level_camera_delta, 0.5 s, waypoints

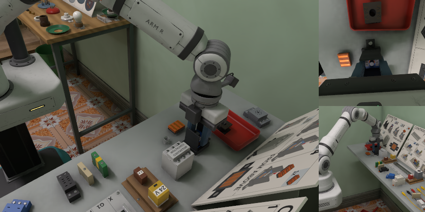R 121 465 449, 1 100 0, 66 0 -75, 34. Camera 502, 3 63 77, 100 -4 0

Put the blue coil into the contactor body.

R500501500500500500514
